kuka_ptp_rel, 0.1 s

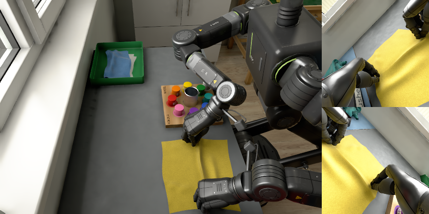R joints 90 -19 -93 97 42 -98 97, 347 227 15, -1 0 -100, 96 27 0, 0, tips 14 45 125, 22 52 126, 4 55 125, -13 48 121, -28 50 109. L joints 109 118 -107 133 73 -47 12, 334 428 16, 1 0 -100, -99 13 -1, 0, tips 15 -46 124, 21 -56 126, 3 -53 126, -13 -47 121, -27 -49 109. Torso joints 152. Base. Camera 476 671 687, -1 -67 -74, -100 1 0

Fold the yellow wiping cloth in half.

R: PTP_REL {A1 0.15, A2 -0.01, A3 0.23, A4 -0.05, A5 0.14, A6 -0.08, A7 -0.14}
L: PTP_REL {A1 0.12, A2 -0.05, A3 0.29, A4 -0.01, A5 0.24, A6 0.05, A7 0.02}
